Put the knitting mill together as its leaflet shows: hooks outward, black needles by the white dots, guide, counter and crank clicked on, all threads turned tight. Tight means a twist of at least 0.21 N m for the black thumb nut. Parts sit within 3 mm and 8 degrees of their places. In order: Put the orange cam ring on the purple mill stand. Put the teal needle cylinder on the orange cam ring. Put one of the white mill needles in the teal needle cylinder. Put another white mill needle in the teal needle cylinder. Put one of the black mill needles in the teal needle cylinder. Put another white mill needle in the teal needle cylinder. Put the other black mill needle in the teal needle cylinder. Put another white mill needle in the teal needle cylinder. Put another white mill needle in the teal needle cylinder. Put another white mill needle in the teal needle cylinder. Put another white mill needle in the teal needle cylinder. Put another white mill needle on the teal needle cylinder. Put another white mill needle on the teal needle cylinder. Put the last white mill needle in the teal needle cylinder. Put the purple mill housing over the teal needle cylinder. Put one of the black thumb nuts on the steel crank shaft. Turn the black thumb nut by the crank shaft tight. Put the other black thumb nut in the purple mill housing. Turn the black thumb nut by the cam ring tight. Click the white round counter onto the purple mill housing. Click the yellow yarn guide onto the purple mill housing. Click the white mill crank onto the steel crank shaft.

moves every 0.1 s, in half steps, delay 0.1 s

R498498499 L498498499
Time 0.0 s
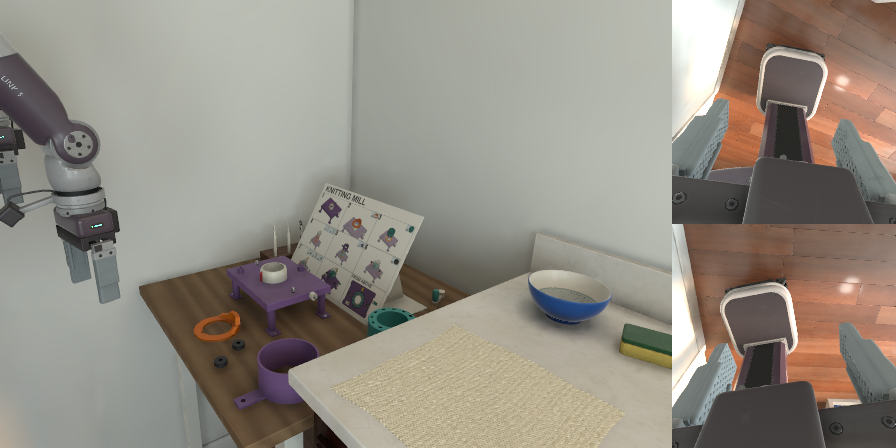C519 R404584414500600500575500434094e372475380 L343560457499600499576500435094e291468426

B504498499
B514494497
B527488494
B539482491
B548478488
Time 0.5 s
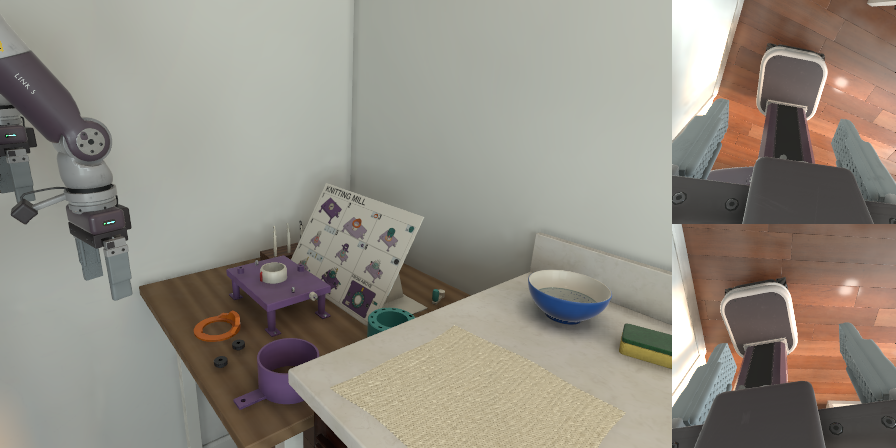C519 R411584415501600500575500433094e378475382 L351560459500600500575500434094e298468429

B552476487
B552476487
B549477488
B542481490
B531486493
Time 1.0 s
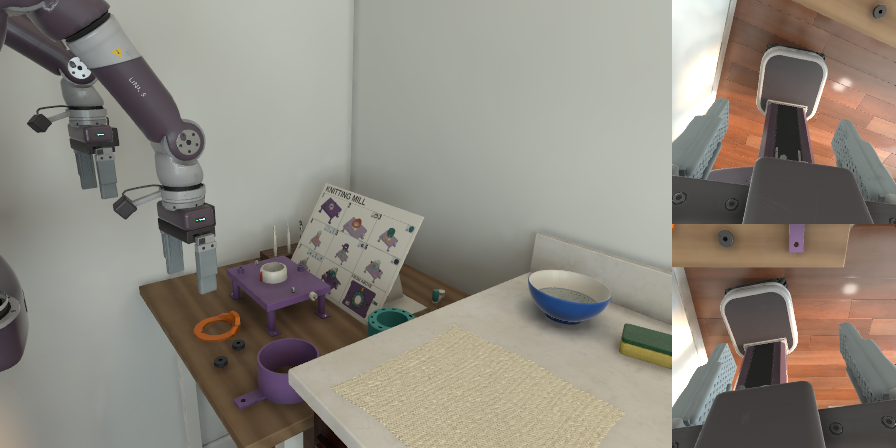C519 R442585423500600500571500430094e405475391 L384560470499600499572500431094e327468441

B518492496
hold
hold
L492498498
hold
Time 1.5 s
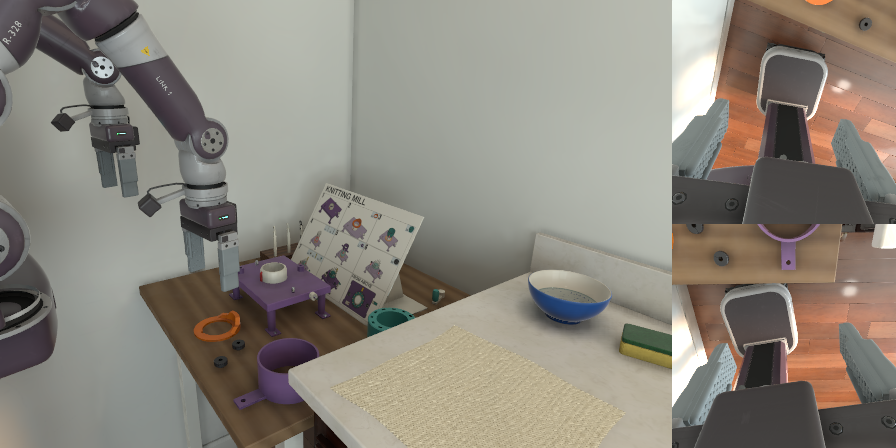C519 R447584424500600500571500429094e414474393 L390560471500600500571500430094e336468444

hold
hold
hold
hold
R492516528500484500460 L476502515
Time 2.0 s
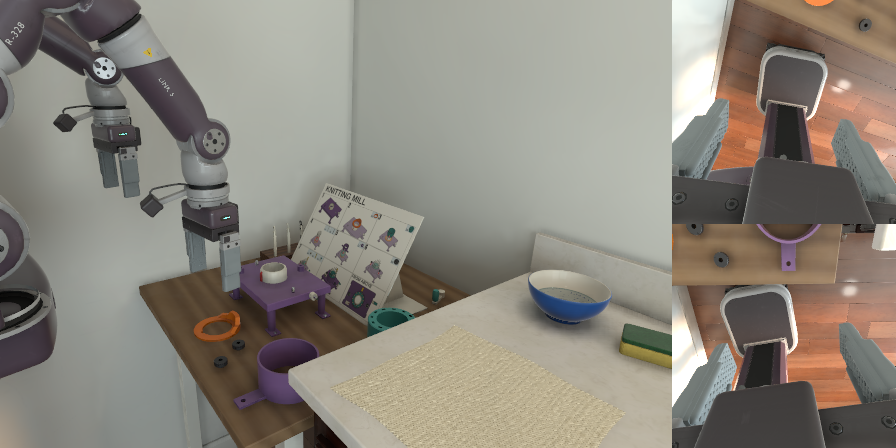C519 R448584425500600500571500429094e414475393 L391560472499600499571500430094e337468445

R490538558500468500460 L458506537
R487556586500454500460 L443510556
R484566603500444500472 L432512566
R483570609503440499500 L426512567502500501500
R482570608503440499500 L425512565
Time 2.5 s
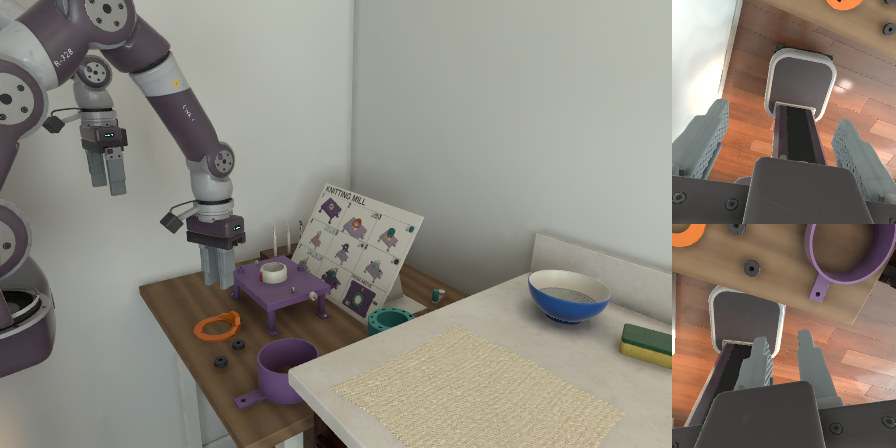C519 R445598445500600498592500460026e419483408 L378563484500600499571499430094e333468446

R482570608503438499500 L435508554
R483570609503438499500 L449506541
R483570609504440500500 L470504523
R483572609504440500500
R483572609502438501500 L498498499
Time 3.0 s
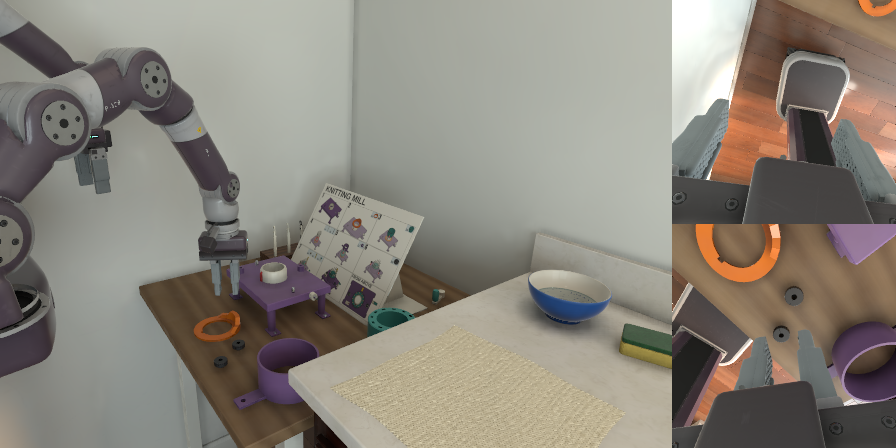C519 R441617474500600499599500516026e421504431 L365565496500600499571499430094e332469448

R483568604503440499500
R486560590504450500500
R490548571504460500500
R495526540504476500500
hold
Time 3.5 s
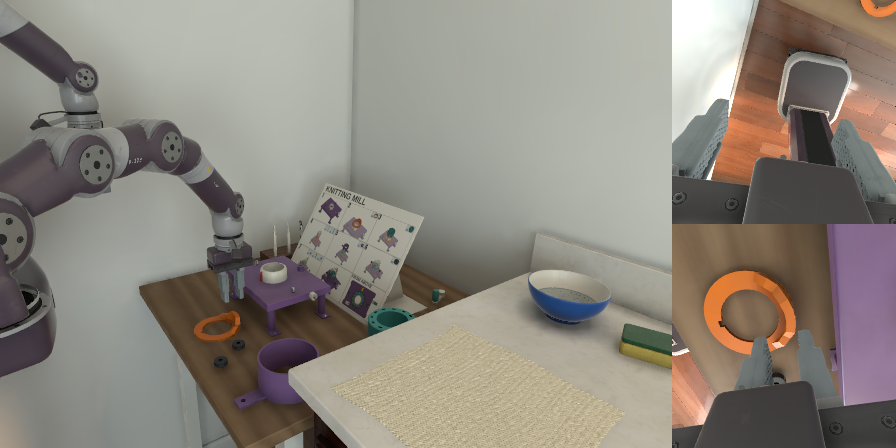C519 R438633498500600499582501558026e419532446 L365565496500600500571500430094e332469448

R499498502
hold
hold
hold
L499498497
R500498496 L498496495
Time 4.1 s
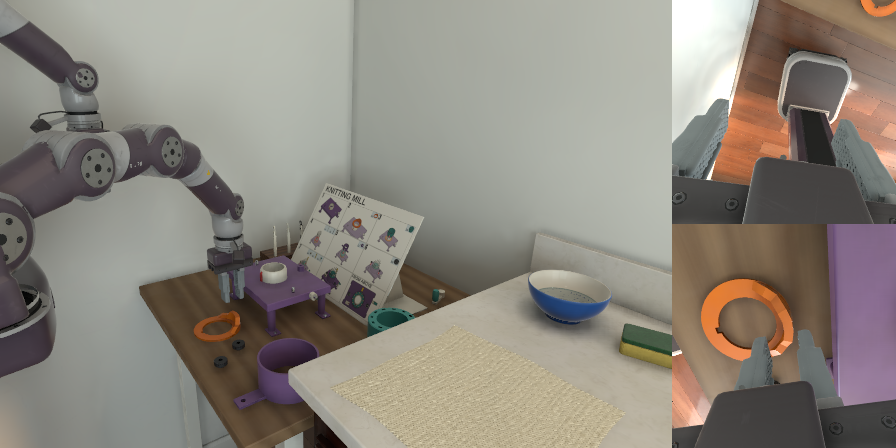C519 R437633499500600500581500559026e418534446 L365565496500600499571500430094e332469448

R500496496
R500496496
hold
hold
hold
R503512499
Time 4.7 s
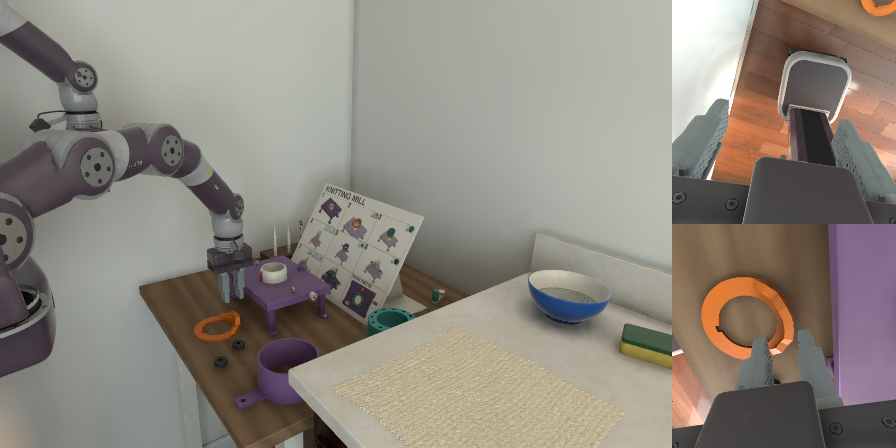C519 R437633498500600500581500559026e419533446 L365565495500600500571500430094e331469448

R504526500
R504538500
R502542501
R501538498
R501530498
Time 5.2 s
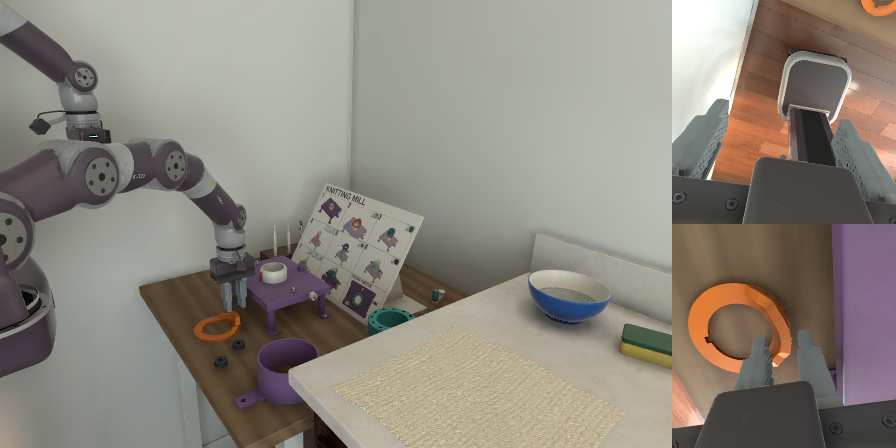C519 R438641499500600500581500559026e419541447 L365565495500600500571500430094e331469448

R501516498
hold
hold
R498498499500502500474
hold
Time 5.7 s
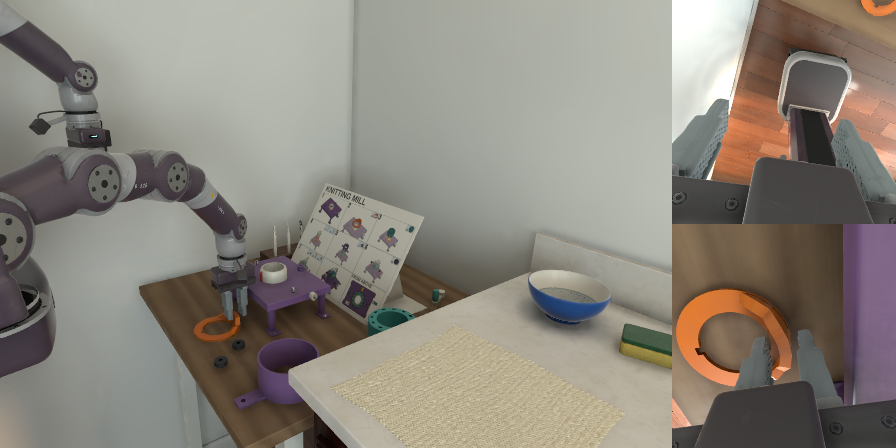C519 R438645499500600500581500559026e419545447 L365565495500600500571500430094e331469448

hold
hold
R499494497
R497478496500498500500
R494458495
R477438488500494500500
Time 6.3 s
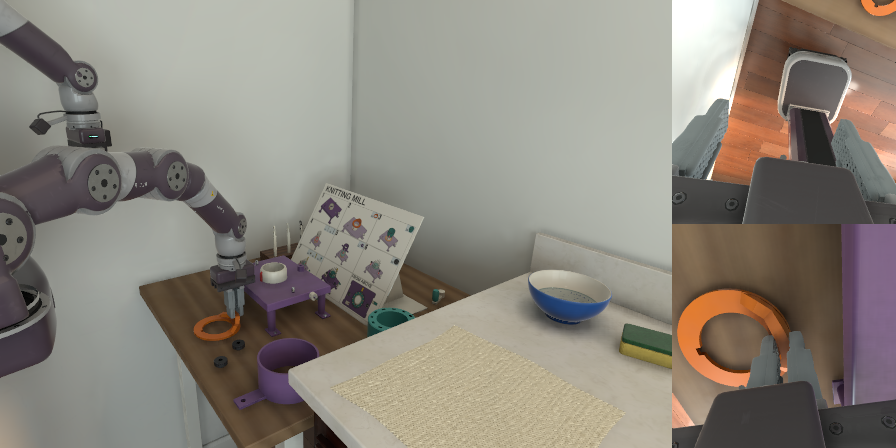C519 R438644499500600500581500559012e419543447 L365565495500600499571500430094e331469448

R456424477500486500500
R434418467498480499500
R417418461497476501500
R411420458497474501500
R411420455497472501500
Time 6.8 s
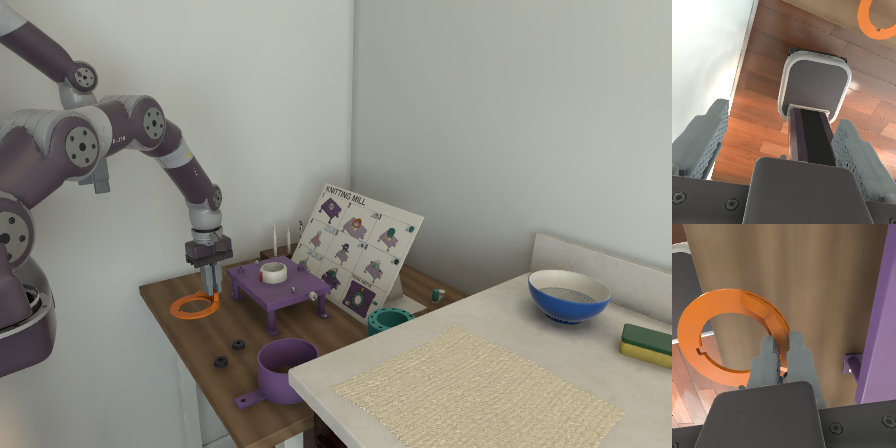C519 R425625493501600501572499569011e411519444 L365565495500600499571500430094e331469448

R411420455497472501500
R411422458496474503500
R424434464496478503500
R441448471499482502500
R466470482499490502500
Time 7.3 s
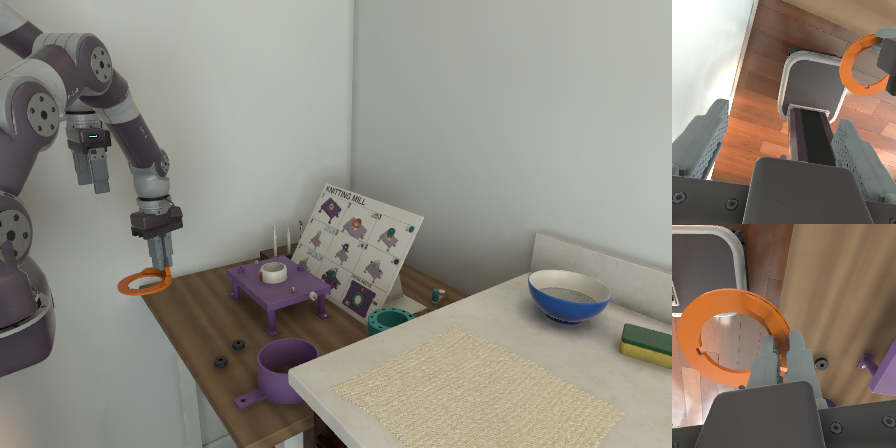C519 R402604483501600500554499584011e397498433 L365565495500600499571500430094e332469448

hold
R499498497
hold
hold
B505503496
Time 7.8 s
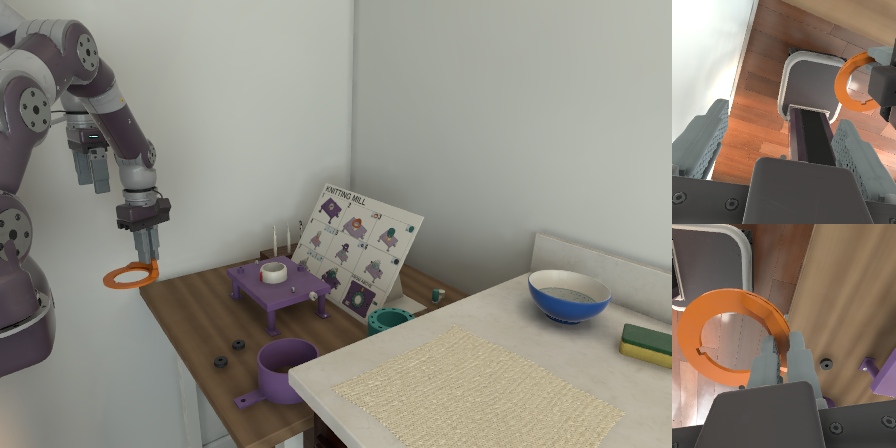C519 R397601481500600500550500587012e395495431 L365565496500600499571500430094e332469448

B514507489
B524512482
B532516475
L505502507 B541520468
B548524463
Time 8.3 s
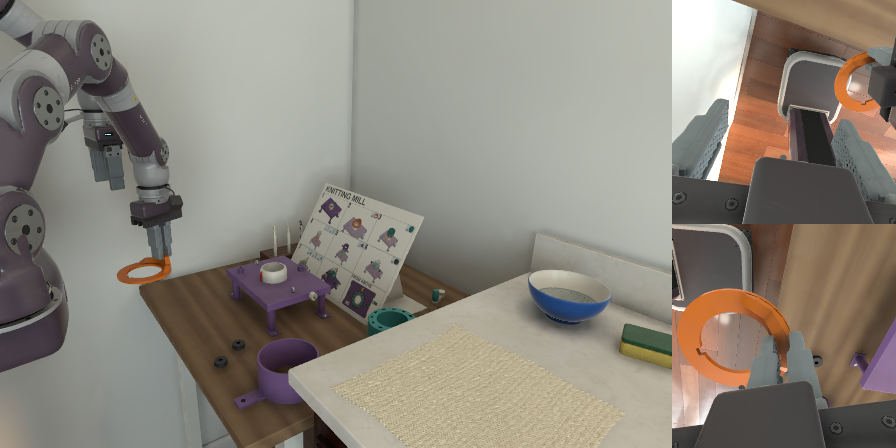C519 R404601488500600500554500584012e400495438 L373564503500600500568500426094e338469459

B553526459
B557527456
B560529454
B561529453
B559528454
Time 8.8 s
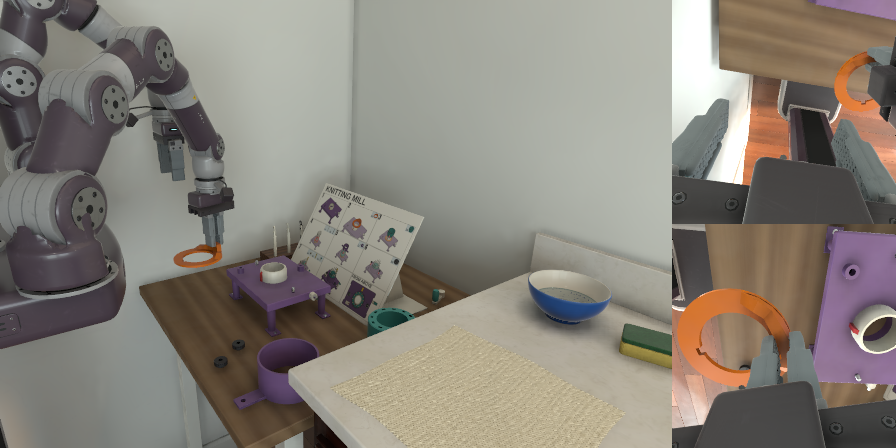C519 R430601508500600500567500574012e418495460 L401565529500600500555500417094e359469490

B556527456
B551525460
B546523465
B538519471
L496498495501500498500 B530515477
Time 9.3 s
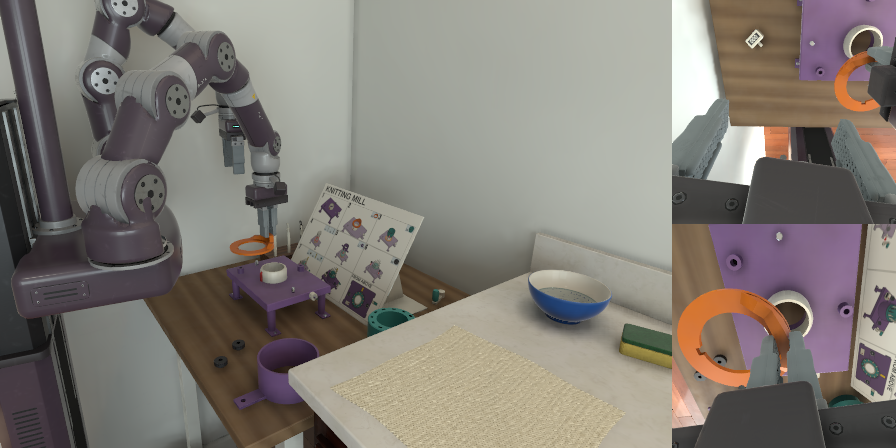C519 R459601525500600500578500563012e438495478 L434565550499600500542500409094e385468517

B520510484
B510505492
hold
hold
hold
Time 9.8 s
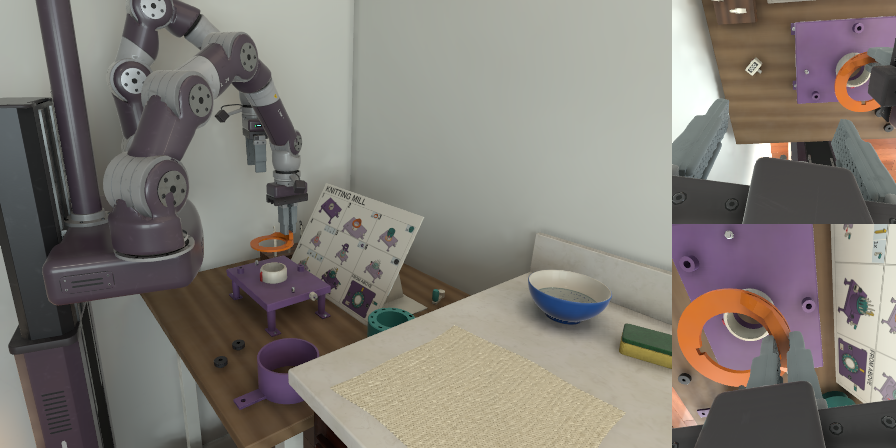C519 R469601529500600500581500559012e446494483 L445565555500600500537500407094e394468524

hold
R504506502
R505530498
R505554494500502500500
R505562494
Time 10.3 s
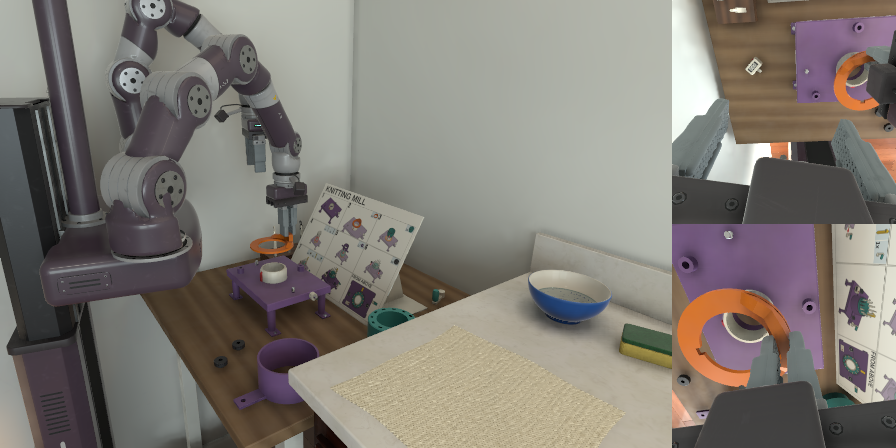C519 R469604529500600499581500559012e447497485 L445565555500600500537500407094e395469525

R505554496503502499500
R504532497
R500510496
R497498496500500500500
hold
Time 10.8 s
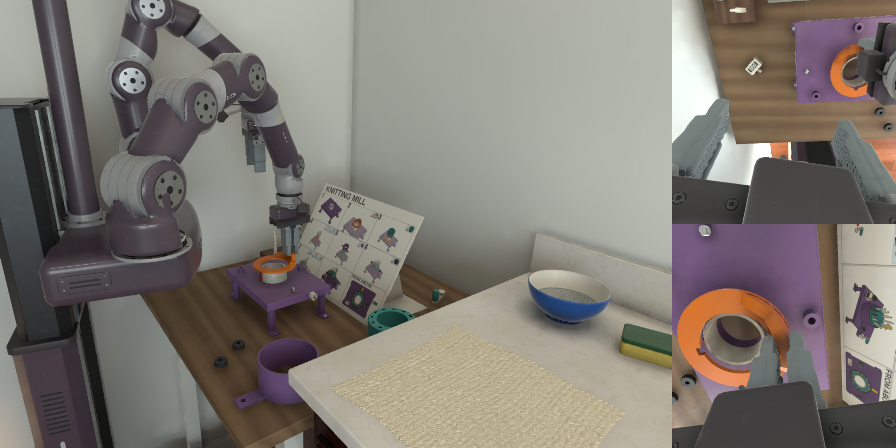C519 R470615528500600500582500558011e450504489 L445565555500600500537500407094e395469525

hold
R499502497
R497506496
R495510497
R495514497
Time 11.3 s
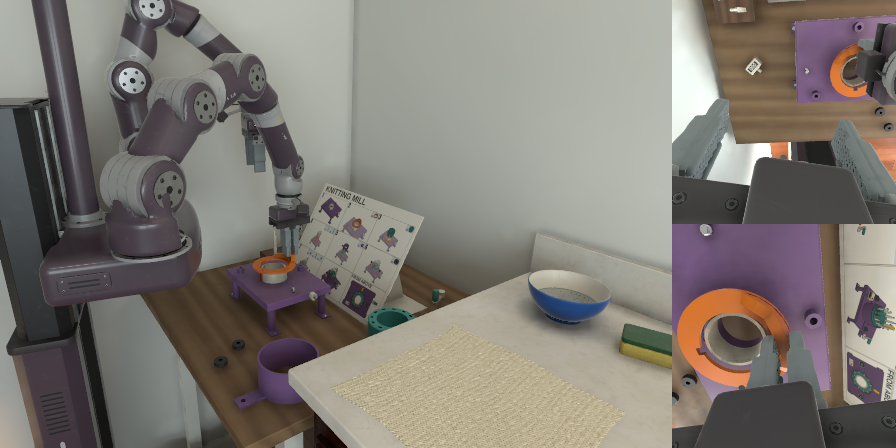C519 R470616528500600500582500558011e450504489 L444565555500600500537500407094e395469525

R497516496
R499516497500500500500
R499514497
R499512497
hold
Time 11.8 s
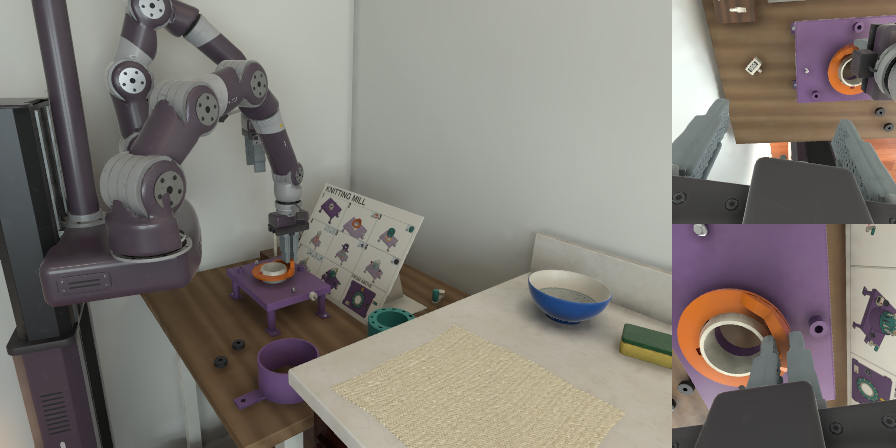C519 R470621528500600500582501558011e450507491 L444565555500600500537500407094e395469525

hold
hold
hold
R498498499500500500510
R498498499500500500508
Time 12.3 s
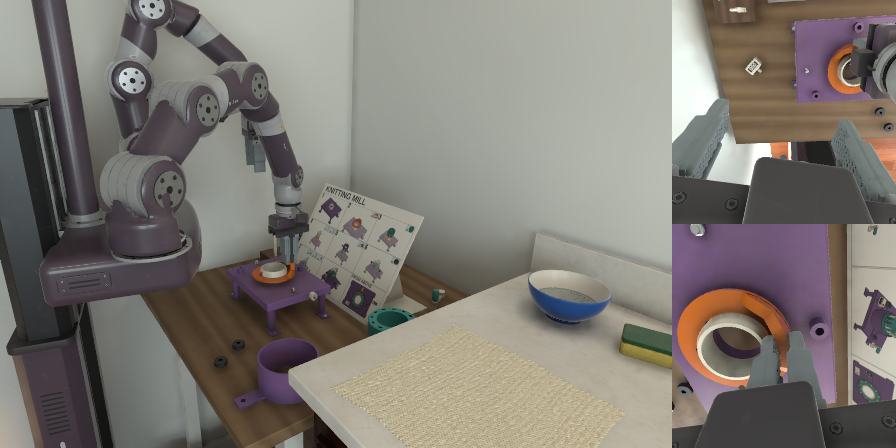C519 R470622528500600500582500558012e451508491 L444565555500600500537500407094e395469525

hold
hold
R501490494
R506474492
R524468481
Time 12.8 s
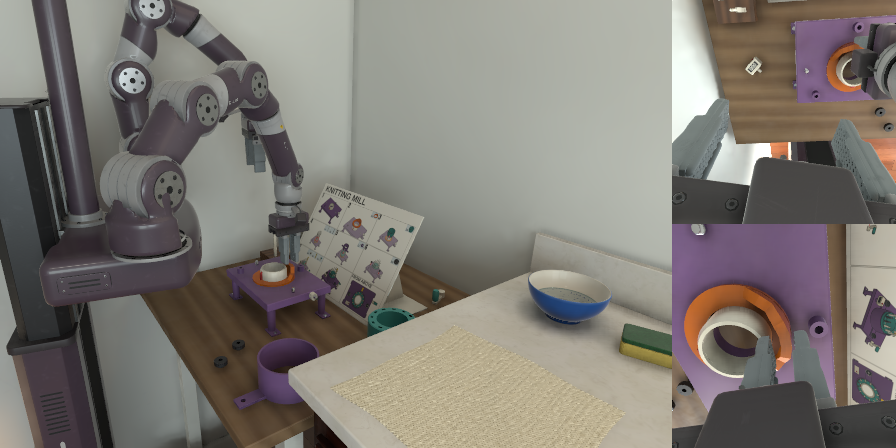C519 R470620527500600500582501558019e450507491 L444565555500600500537500407094e395469525

R549474463
R575488447
R592504438500502500500
R599512432
R601516429
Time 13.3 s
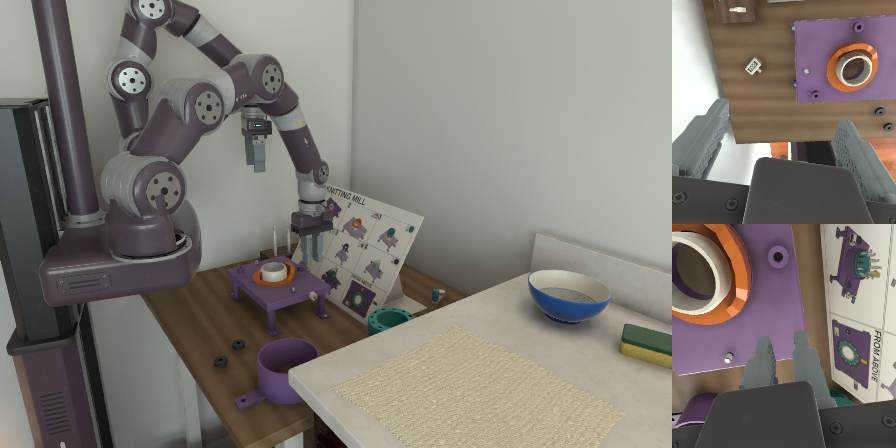C519 R488617516499600500582501557019e459504483 L444565555500600500537500407094e395469525

R601516429499502497500
R601514429
R601514429
R601516429499502497500
R603518430
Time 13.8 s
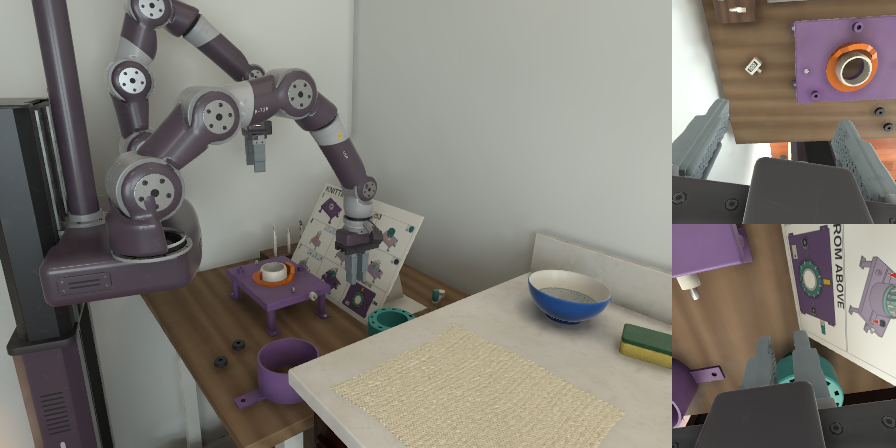C519 R515621497499600500583501556019e476511472 L444565555500600500537500407094e395469525

R603516430
R593514436
R576512445501502498500
R554508463
hold
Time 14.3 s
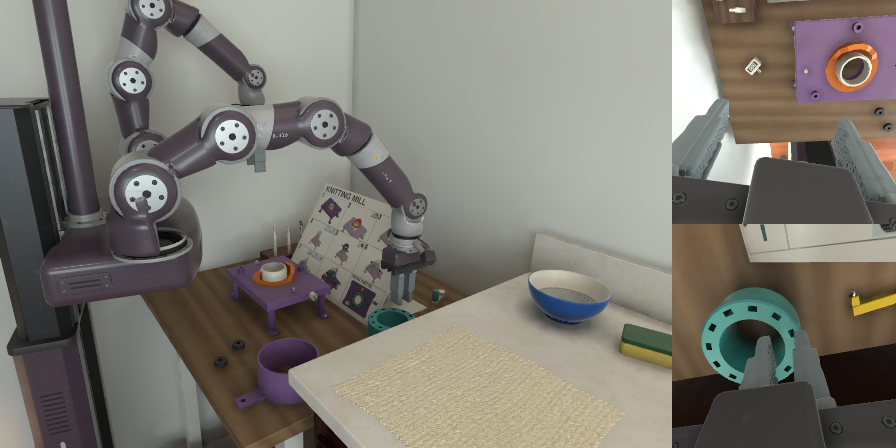C519 R539626480499600501583501555019e489522461 L445565555500600500537500407094e395468525

R504500497
hold
R498498499
hold
R499498497498500499525
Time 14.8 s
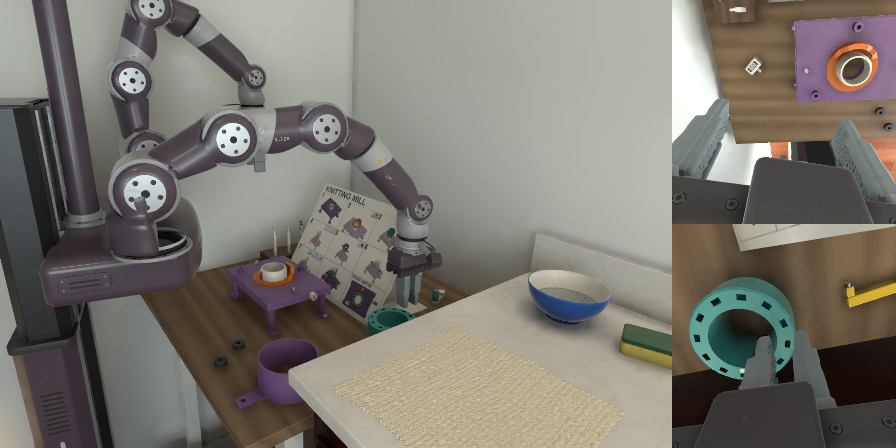C519 R541626479500600500583500555019e490524459 L444565555500600500537500407094e395468525

R498498499
R497498501500500500500
hold
R498500499
R499512497
R501524498
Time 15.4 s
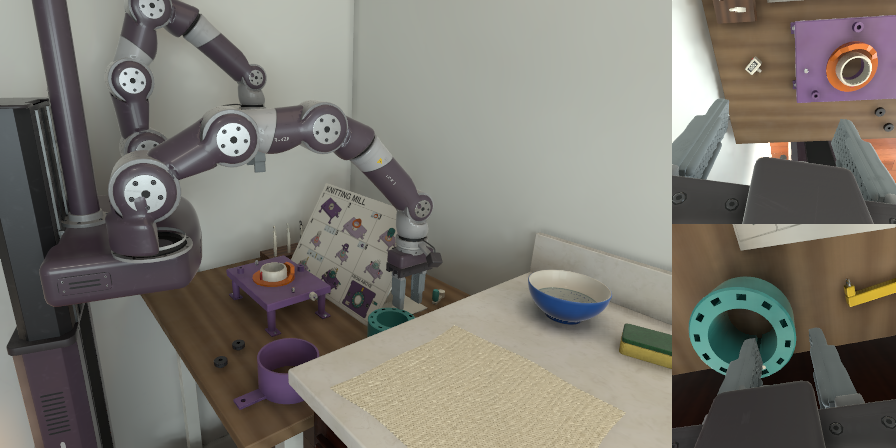C519 R541626479500600500583500555044e490524460 L445565555500600500537500407094e395469525

R500536500
R498540499
R498536499
R498526499
R498514499
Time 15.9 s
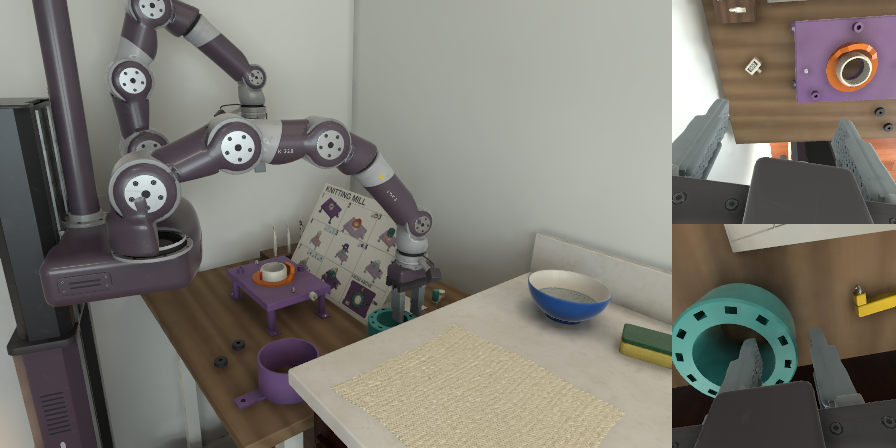C519 R541635479500600500583501555044e492532460 L445565555500600500537500407094e395469525

hold
hold
hold
hold
R498498499500500500460
R498498499500500500460
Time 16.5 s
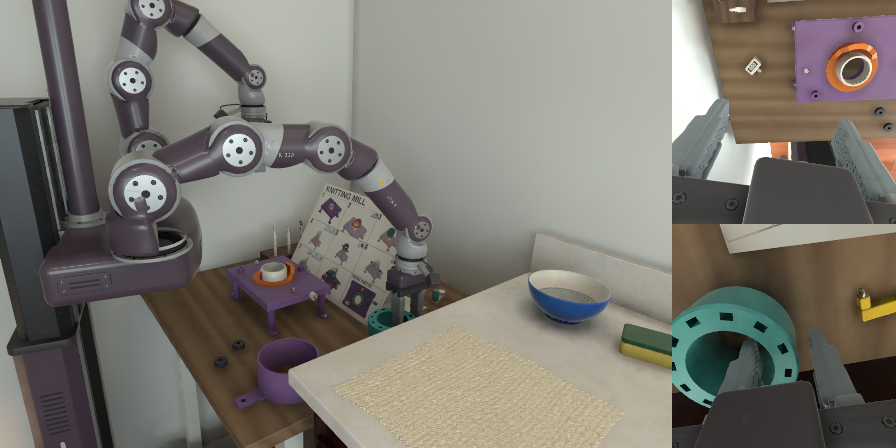C519 R541637479500600500583500555044e492534460 L445565555500600500537500407094e395469525

R498498499500500500473
hold
R498494499
R496480498500502500500
R493460501500504500500
R476438508500514500500
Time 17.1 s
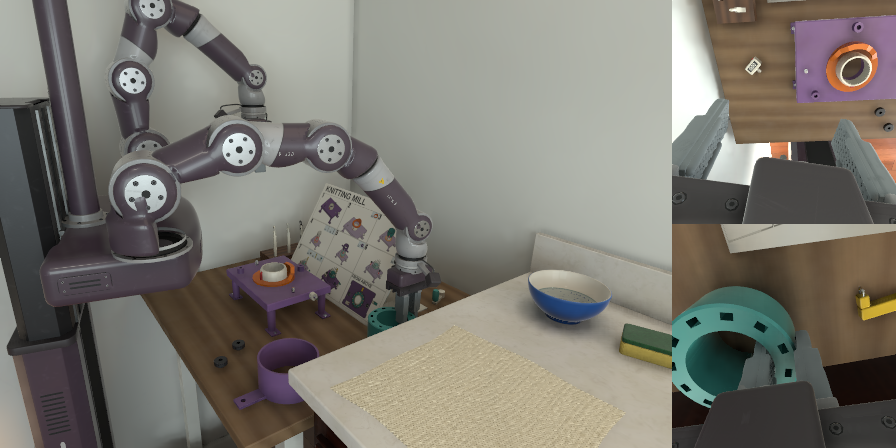C519 R541636479500600500584500555022e492532460 L445565555500600500537500407094e395469525

R457424518500528500500
R434420526499542502500
R417424533499554502500
R407430539499560502500
R402440541498562504500
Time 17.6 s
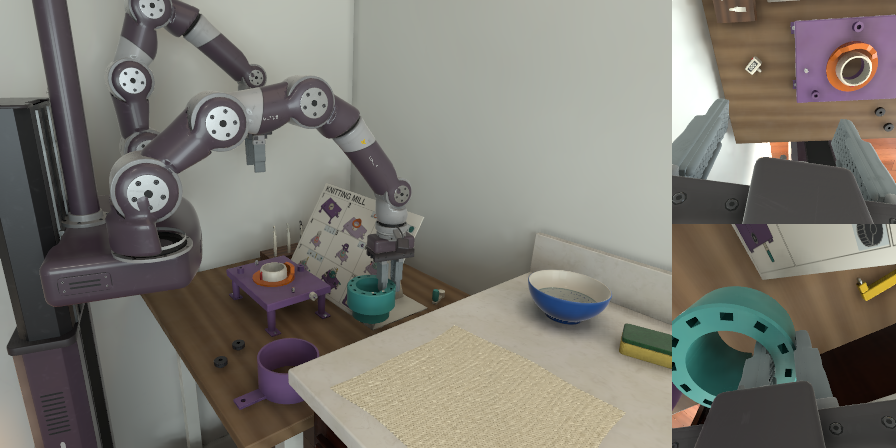C519 R528618485501600500596499526022e482511463 L445565555500600500537500407094e395468525

R394456543500562504500
R391468544501560503500
R388478545499560502500
R387484547499560502500
R387486547501560503500
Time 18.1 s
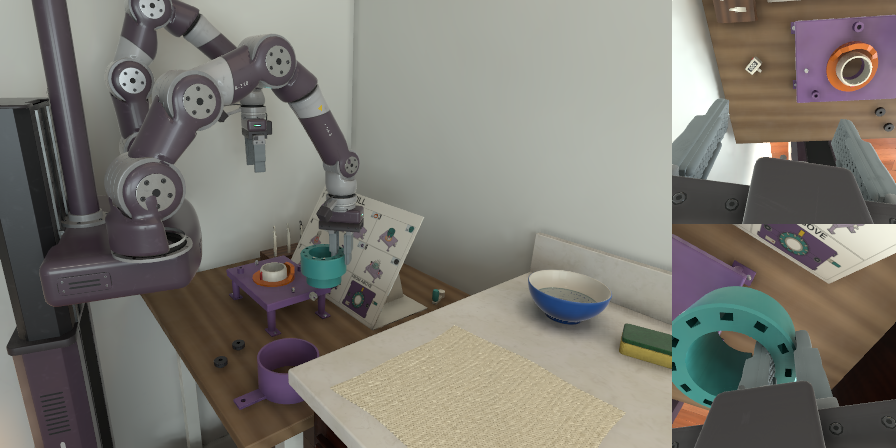C519 R500607497501600499595498469022e465496469 L445565555500600500537500407094e395469525

R386488544500560504500
R392492542501556503500
R401498538501552503500
R426506529501538503500
R455514517501522503500
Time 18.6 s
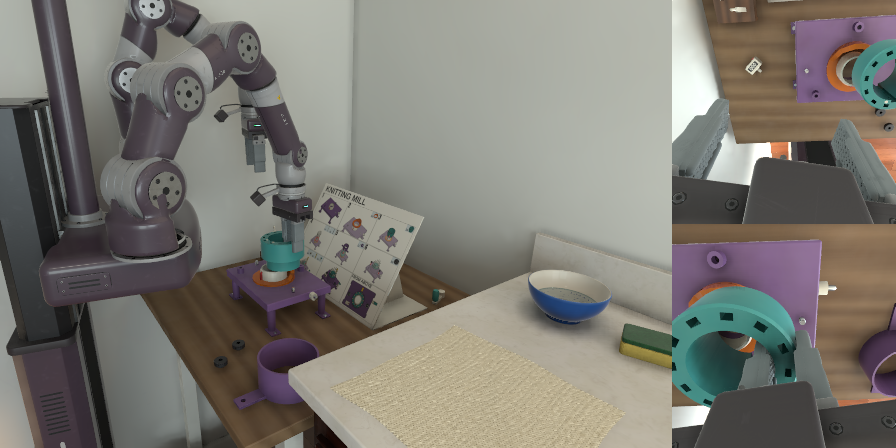C519 R472605509501600499566498425022e448491475 L444565555500600500537500407094e395469525

R478510507501512503500
R493502501502504501500
hold
hold
R498502499502500501500
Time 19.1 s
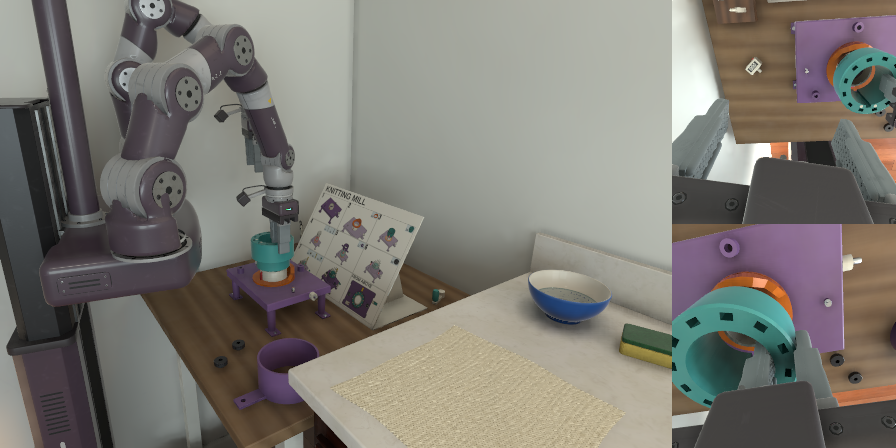C519 R466607512500600499558499418022e446492478 L445565555500600500537500407094e395469525

R500508500
R501514498
R499516497
R499520497
R498522499
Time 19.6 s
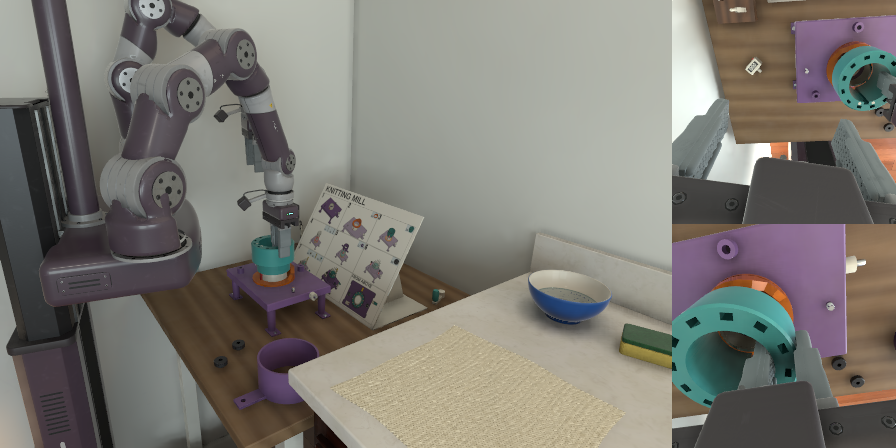C519 R466610512500600500558500418022e447494479 L444565555500600500537500407094e395469525

R498518499
R499514497
hold
R498500499503500499500
hold
